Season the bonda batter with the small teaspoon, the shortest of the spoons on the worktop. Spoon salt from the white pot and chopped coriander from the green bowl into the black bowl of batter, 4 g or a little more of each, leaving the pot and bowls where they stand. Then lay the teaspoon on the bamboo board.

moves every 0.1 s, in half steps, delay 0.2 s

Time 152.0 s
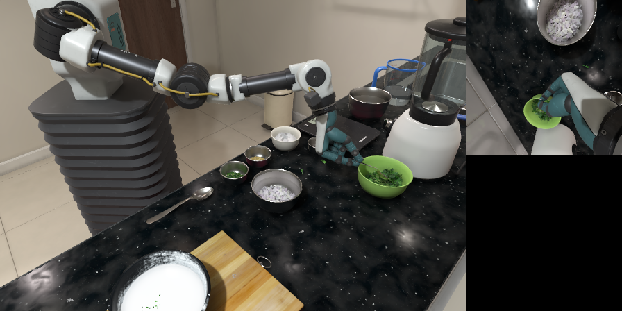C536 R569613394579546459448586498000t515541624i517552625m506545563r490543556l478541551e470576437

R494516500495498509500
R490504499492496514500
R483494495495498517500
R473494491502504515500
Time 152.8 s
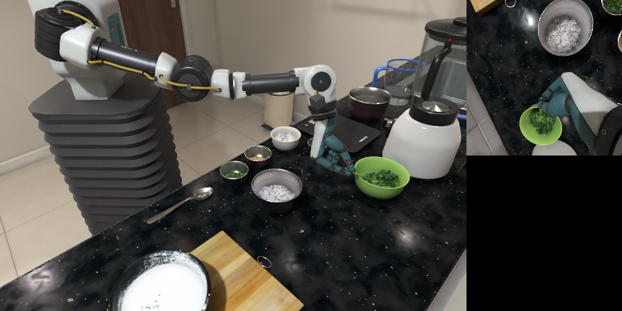C536 R563617391571556458437578498000t516541624i516552625m506545563r490543556l478541551e470573435

R479496494501500487500
R487494499502500474500
R492472509509506478500
R491450519519516488500
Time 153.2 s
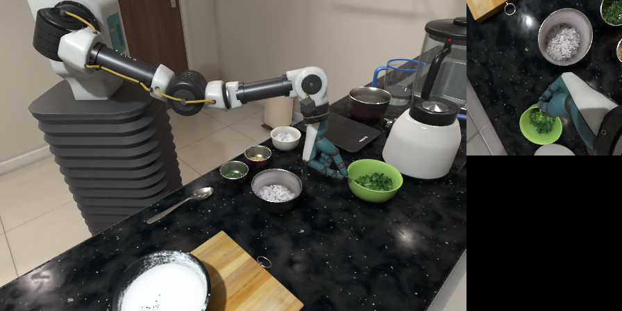C536 R559616389575552459443582499000t516541624i516552625m506545563r490543556l478541551e465584434

R488442530525518496500
R482458535527516498500
R485474525517510499500
R492488512
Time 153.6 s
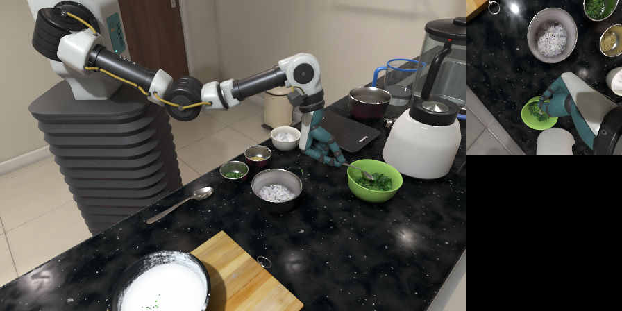C536 R557607394573554459448584518000t516541624i516552625m506545563r490543556l478541551e465584434

hold
R499496501500500500500
hold
R500502508502504504500
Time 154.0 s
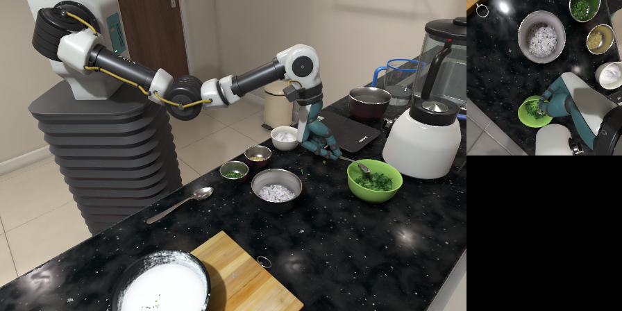C536 R556607396572556459448583522000t516541624i516552625m506545563r490543556l478541551e465584434

R508512524508512512500
R512516531508516518500
R511514529506514517500
R507512522503510514500
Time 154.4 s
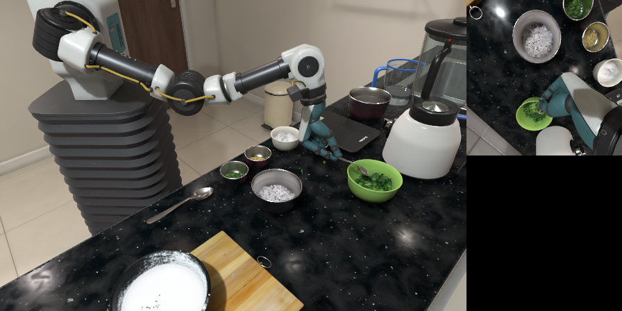C536 R557609399565562457444578528000t516541624i516552625m506545563r490543556l478541551e469577436

R505512513503504511500
R503514506506504505500
R504516504510506495500
R507516504517512488500
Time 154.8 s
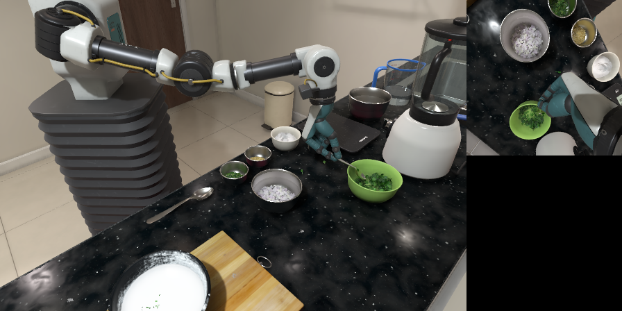C536 R559614401558569456440572534000t516541624i516552625m506545563r490543556l478541551e473567437

R509514503521514484500
R511510497522516479500
R511510491519512479500
R509508484515510484500
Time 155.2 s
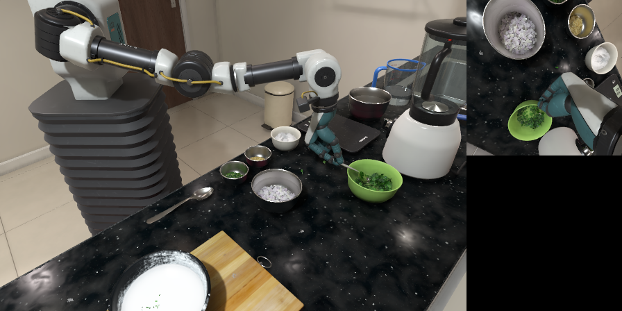C536 R561617401561568459451573548000t516541624i516552625m506545563r490543556l478541551e472570434

R509504481511506488500
R511502480507504493500
R510498477503500494500
R506496476496498496500t503522490i504479490
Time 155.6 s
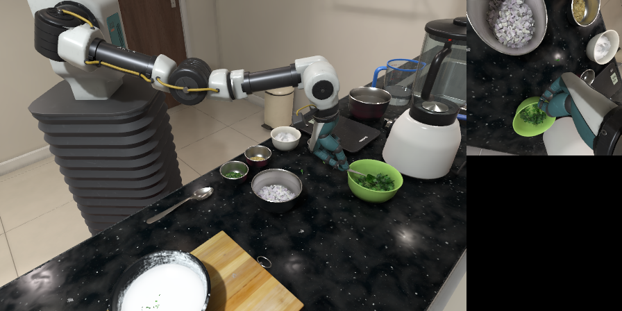C536 R564619397564566461460572556000t516541624i516552625m506545563r490543556l478541551e471570430

R500496476488494492500
R498498476481490488500
R494502480477488484500
R491504486474488481500
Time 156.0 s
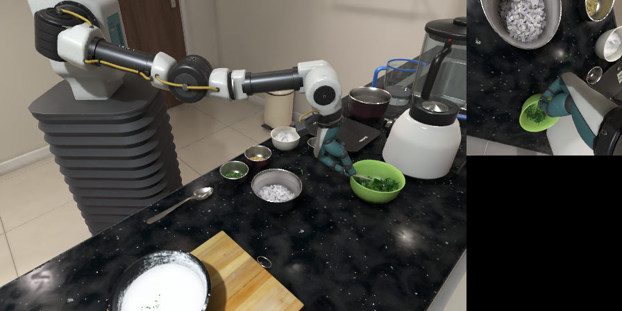C536 R566619392569560460462578550000t515541624i517552625m506545563r490543556l478541551e470572428

R490506490474486478500
R488506492474486478500
R487506493472488477500
R487502496474490476500
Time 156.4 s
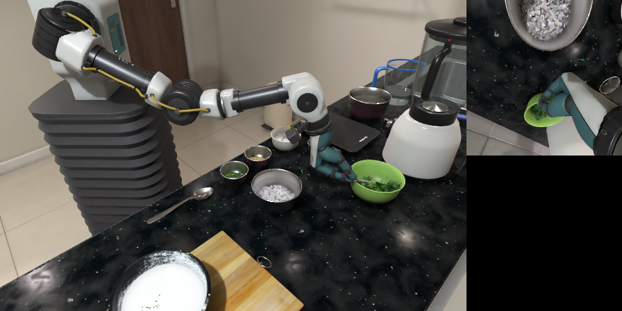C536 R564620389581540458471591529000t515541624i517552625m506545563r490543556l478541551e462588429

R489496498478492474500
R489484503482494470500
R486472512489496465500
R482468519493498463500
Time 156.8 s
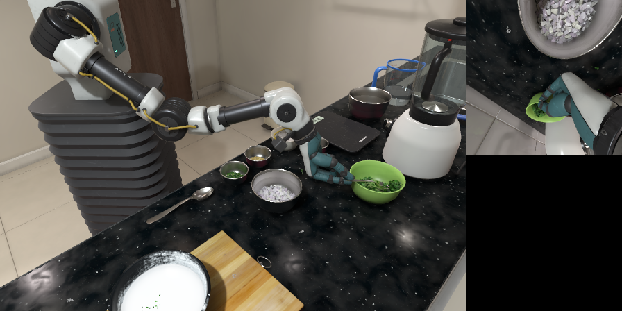C536 R563619388588520458486598516000t515541624i517552625m506545563r490543556l478541551e453600431

R481470521494502462500
R480480519494504465500
R480488519494506465500
R485494516495504473500
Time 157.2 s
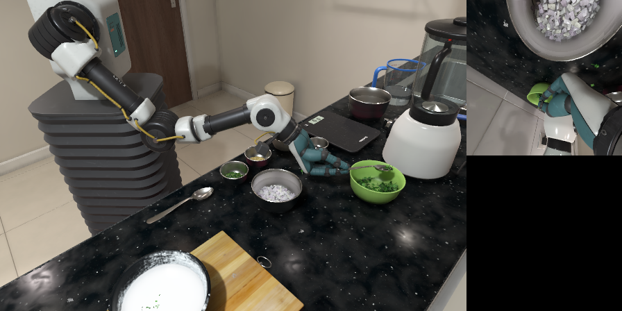C536 R560613391590495457511599512000t515541624i517552625m506545563r490543556l478541551e443609434

R490496510497502486500
hold
hold
hold
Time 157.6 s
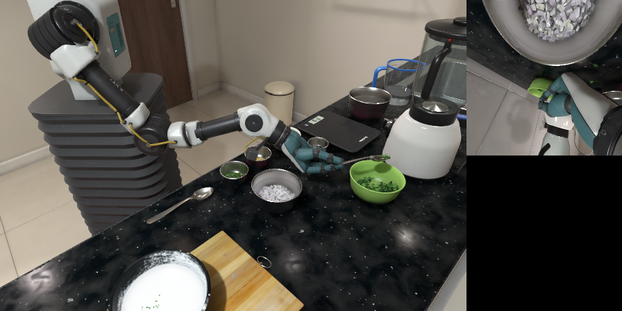C536 R558612393588484455523597509000t515541624i517552625m506545563r490543556l478541551e438613436

hold
hold
hold
hold
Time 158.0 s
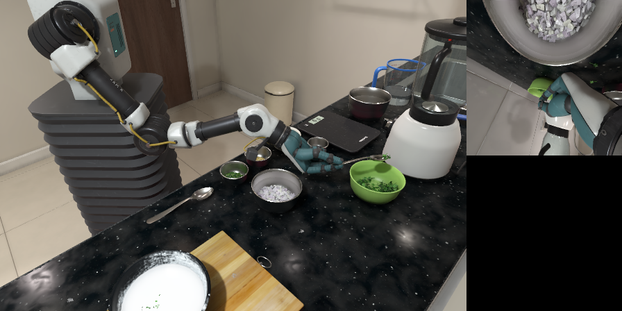C536 R558612393588484455522597509000t515541624i517552625m506545563r490543556l478541551e438613436

Rt506522490
hold
hold
hold
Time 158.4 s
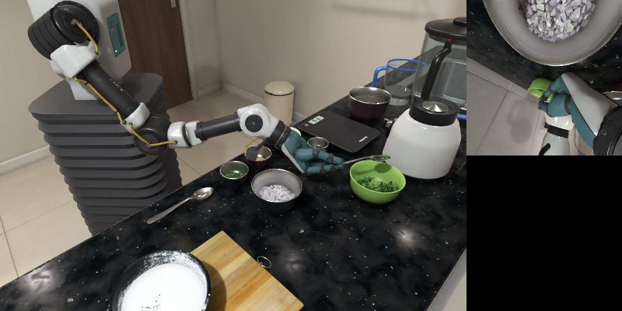C536 R558612393588484455522597509000t515541624i517552625m506545563r490543556l478541551e438613436

hold
hold
hold
R497486506498502526500
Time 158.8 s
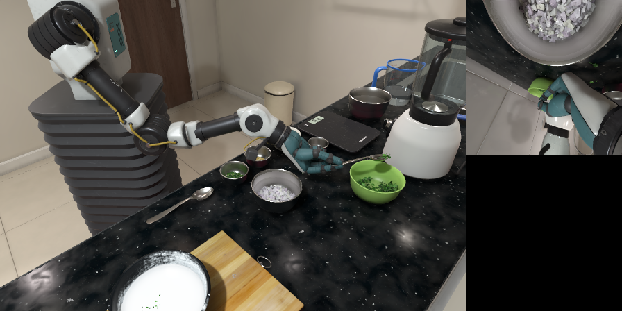C536 R558612393588484455522597509000t515541624i517552625m506545563r490543556l478541551e438613436

R497474509496502551500
R499462513495504567500
R496468513496504570500
R498466511494504571500
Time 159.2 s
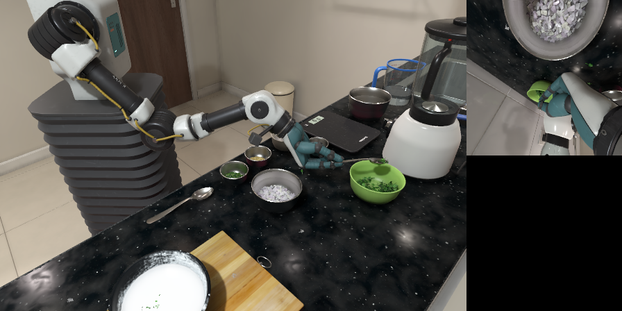C536 R557610394589508454495600507000t515541624i517552625m506545563r490543556l478541551e447606438

R498468511495504567500
R497476509496502543500
hold
R496496502500502503500
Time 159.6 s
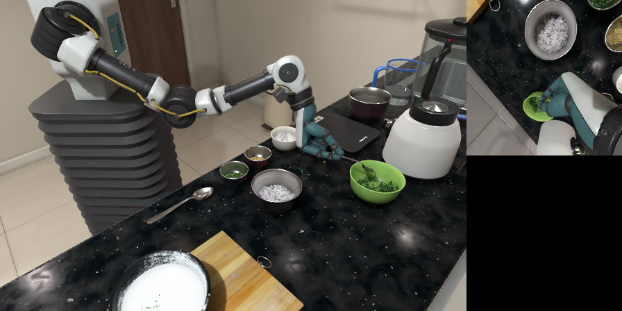C536 R557606396577541452455589503000t515541624i517552625m506545563r490543556l478541551e462589439

hold
hold
hold
hold
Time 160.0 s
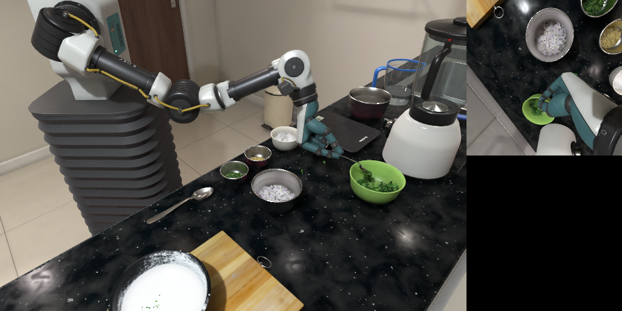C536 R557606396576542451454588504000t515541624i517552625m506545563r490543556l478541551e462589439

hold
hold
hold
hold
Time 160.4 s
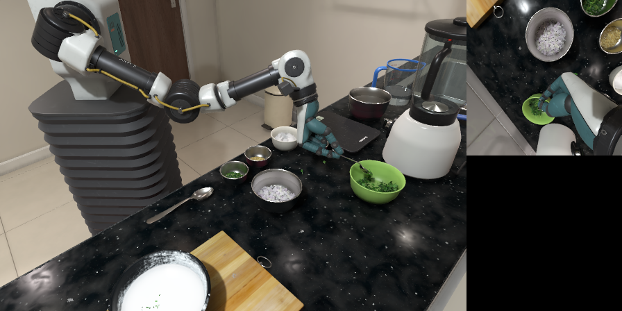C536 R557606396576542451454589504000t515541624i517552625m506545563r490543556l478541551e462589439

hold
hold
R499498504500502500500
R503508506501512501500
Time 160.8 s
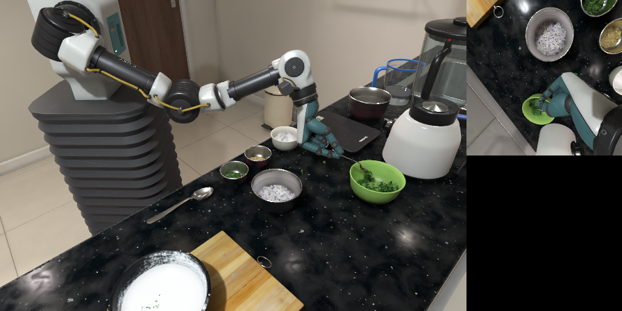C536 R557606396576542451454589504000t515541624i517552625m506545563r490543556l478541551e462589439

R512518508503526500500
R513524509504530501500
R510524510504526501500
R506522505501516501500
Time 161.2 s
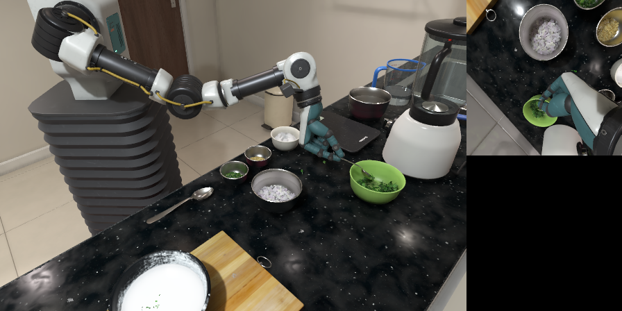C536 R559609396569544442454588512000t515541624i517552625m506545563r490543556l478541551e466584441

R501520501501506501500
R500520500500500503500
R501522501
R507520501498500496500
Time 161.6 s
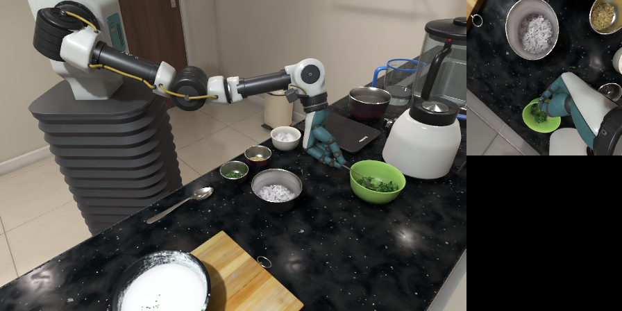C536 R560615396564545438454587516000t515541624i517552625m506545563r490543556l478541551e468580441

R513518501500500489500
R514516499499500486500
R511514500498498485500
R508514500496498480500
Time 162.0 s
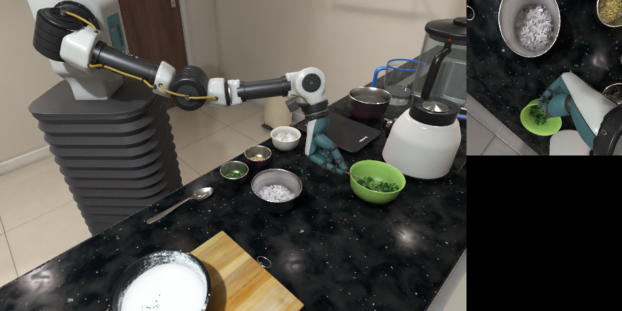C536 R562619396566541437459590516000t516541624i517552625m506545563r490543556l478541551e467580441

R501516501496500475500
R493514505497500468500
R485514505497500465500
R482512505504504463500
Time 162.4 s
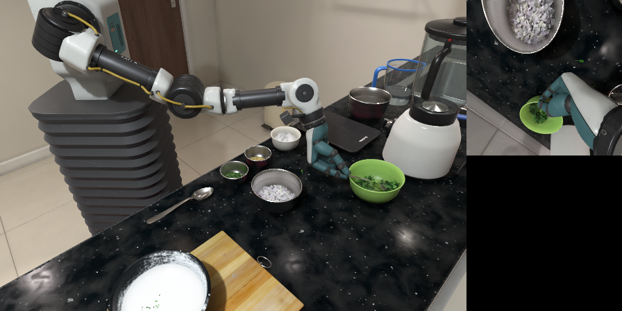C536 R564622396572529437474596514000t516541624i517552625m506545563r490543556l478541551e462590441

R485510505513506466500
R487508505517506467500
R490506505516506468500
R497498503509506467500
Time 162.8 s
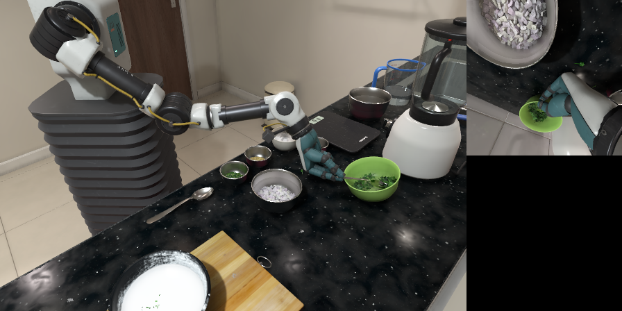C536 R561625396575515436498598521000t516541624i517552625m506545563r490543556l478541551e452601441

R503488503502504466500
R503478500490500469500
R499472499481496474500
R493464490475486480500
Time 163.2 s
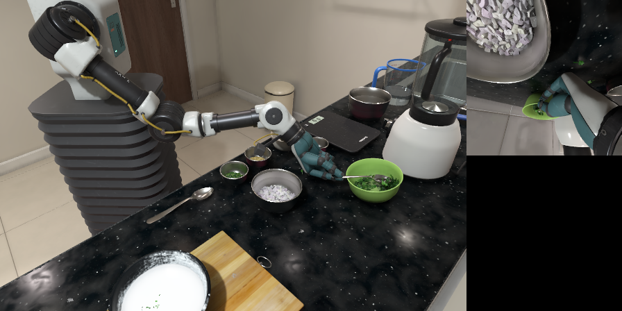C536 R561623396575500434521595523000t516541624i517552625m506545563r490543556l478541551e447606442

R487460482478474485500
R485458475480470489500
R488458478483472489500
R492472488487482493500
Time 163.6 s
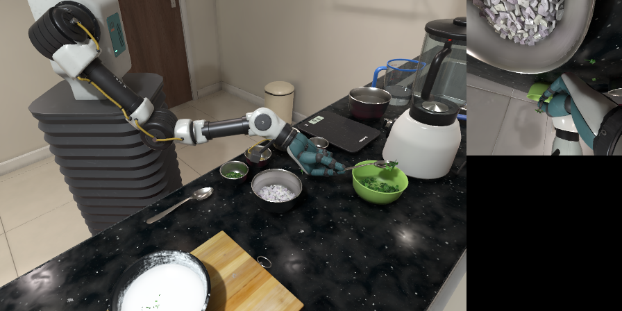C536 R560615393583482447529595513000t516541624i517552625m506545563r490543556l478541551e440612438

hold
hold
hold
hold
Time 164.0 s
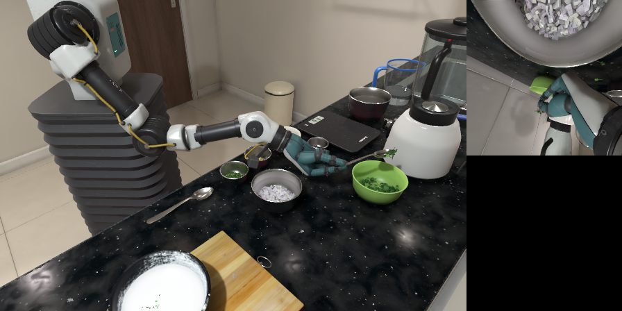C536 R559612392586477455531595510000t516541624i517552625m506545563r490543556l478541551e437613435

hold
hold
hold
hold
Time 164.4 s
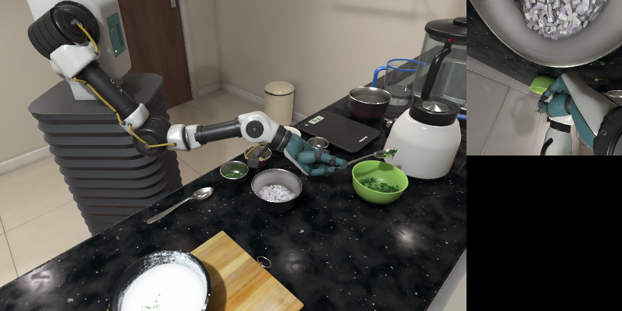C536 R559612392586477454531595510000t516541624i517552625m506545563r490543556l478541551e437613435

hold
hold
Rt504522490
R492494500501502499500
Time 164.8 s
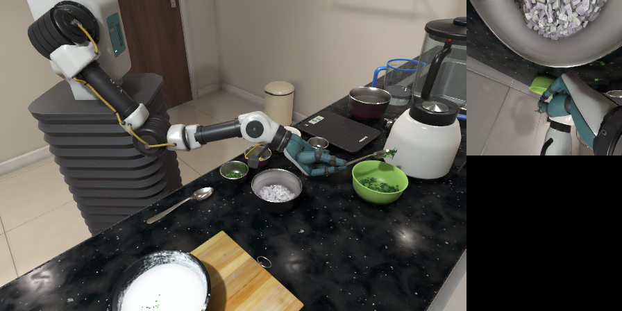C536 R559612392586477454531595510000t516541624i517552625m506545563r490543556l478541551e437613435

R470486494501510499500
R444480487501522501500
R419470479501534501500
R403466473500542500500
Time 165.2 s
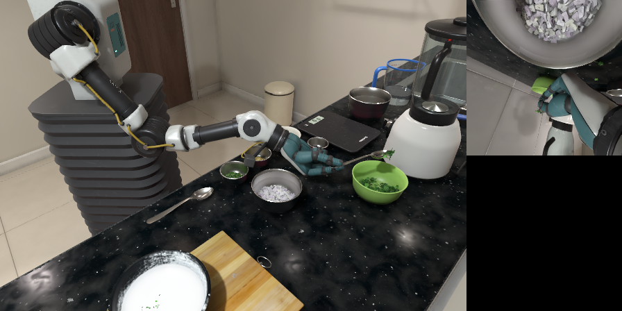C536 R554610390583477448531595509000t516541624i517552625m506545563r490543556l478541551e435615436

R391464467500550500500
R384466463500554500500
R381474458501558499500
R382482451501560499500
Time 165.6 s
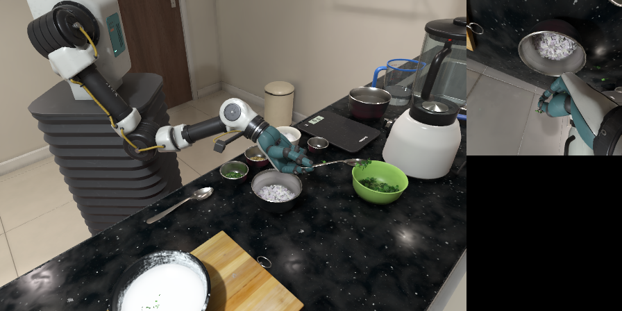C536 R532604382562478425532595499000t516541624i517552625m506545563r490543556l478541551e427619438

R382490445500564500500
R385494442499564499500
R384498439499564499500
R387502436499564499500
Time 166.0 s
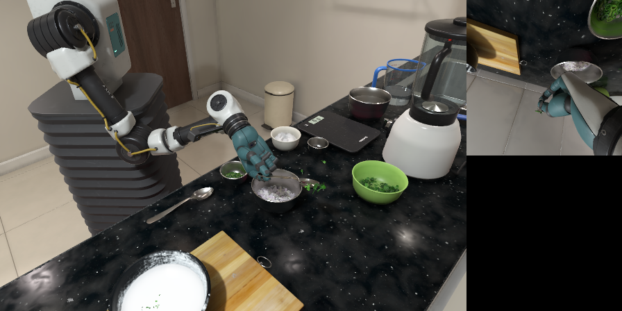C536 R508603371527479406529595487000t516541624i517552625m506545563r490543556l478541551e422620435

R394508429500564500500
R397516423500564500500
R401520419500562497500
R408520420501560490500
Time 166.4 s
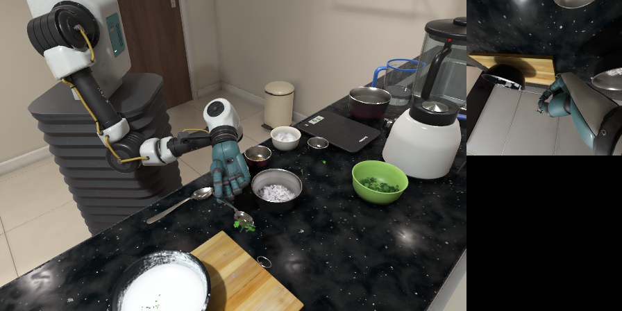C536 R485605356485479403522595476000t516541624i517552625m506545563r490543556l478541551e420619421

R429516432504548469500
R456510454504534446500
R485504478501518428500
R503498494500506418500
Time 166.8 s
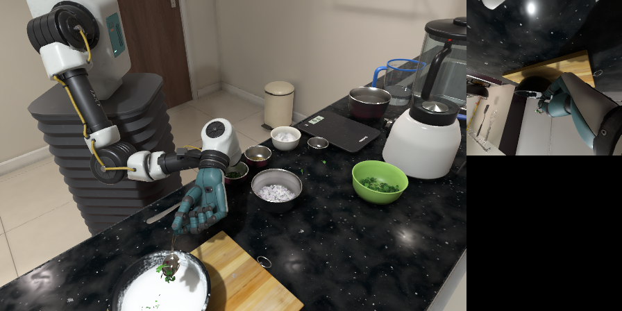C536 R469609342451488414531590470000t516541624i517552625m506545563r490543556l478541551e417615406

R511494502498500414500
R509494503498498414500
R507492501498498417500
R504490501498500417500
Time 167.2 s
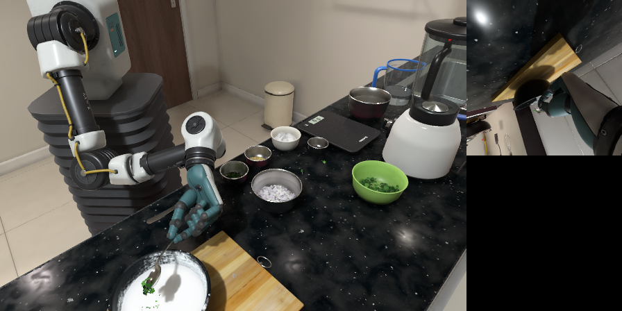C536 R470611342450518415575559469000t516541624i517552625m506545563r490543556l478541551e406613398

R501488501498500417500
R500488503497500415500
R500488503498500417500
R502492504500500426500
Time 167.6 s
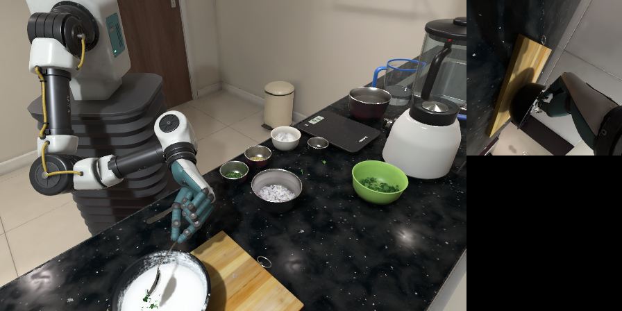C536 R471610341468541414595508469000t516541624i517552625m506545563r490543556l478541551e388606386

R502494504500498456500
R503496503499500483500
hold
R501498501
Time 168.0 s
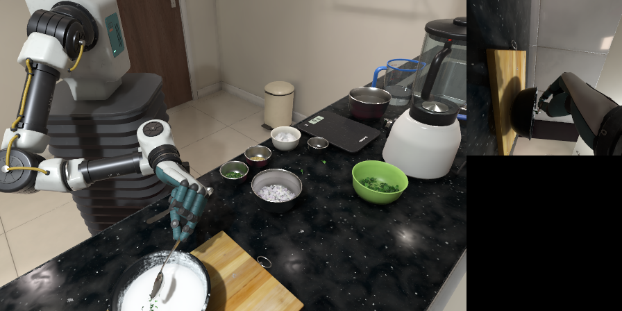C536 R472609342485549414592475469000t516541624i517552625m506545563r490543556l478541551e379598380

R500498503500500500500
hold
hold
hold
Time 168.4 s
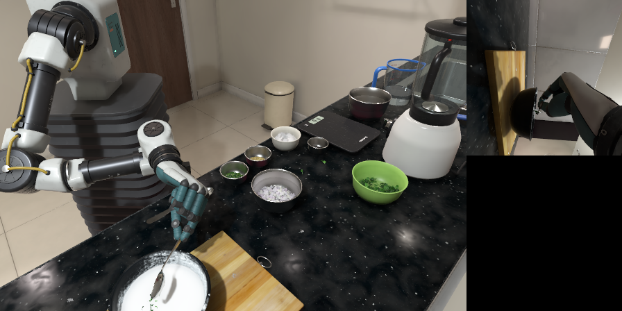C536 R472609342484549414592475469000t516541624i517552625m506545563r490543556l478541551e379598380

hold
hold
hold
R494490500497500470500
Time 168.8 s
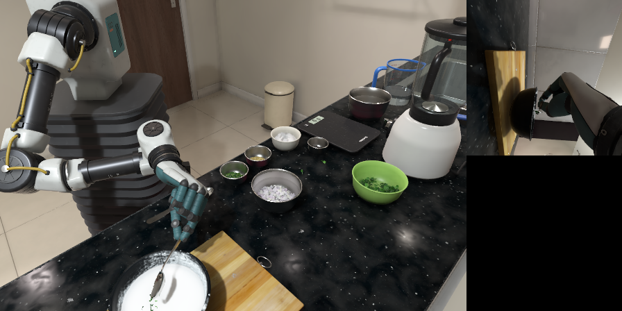C536 R472609342484549414592475469000t516541624i517552625m506545563r490543556l478541551e379598380

R490484502495498441500
R489480503496496428500
R490480505499496431500
R494484503501498452500
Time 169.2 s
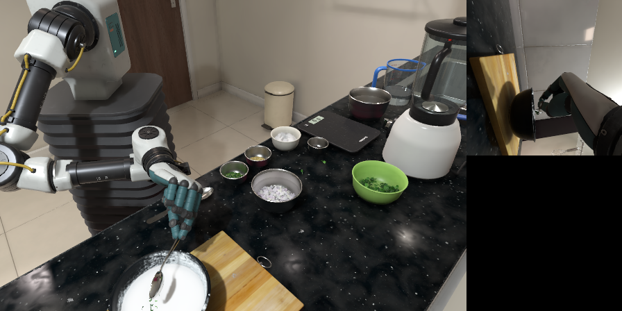C536 R471607342505550413577443471000t516541624i517552625m506545563r490543556l478541551e373589374

R500492503501500482500
R507500501501502523500
R511506502502504557500
R513508501501502572500
